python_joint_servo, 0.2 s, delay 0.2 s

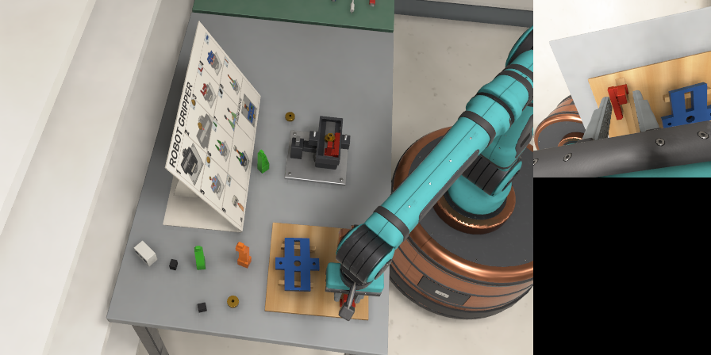R joints -26 11 95 0 74 140, 688 308 883, 1 0 -100, 92 -40 1, 32. Camera 1012 660 2082, -18 -49 -85, -95 32 2
arm.servo_j([-0.458, 0.186, 1.660, -0.006, 1.287, 2.445])
arm.gripper.move(0.032)

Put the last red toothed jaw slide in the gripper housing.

arm.servo_j([-0.457, 0.195, 1.694, -0.007, 1.244, 2.445])
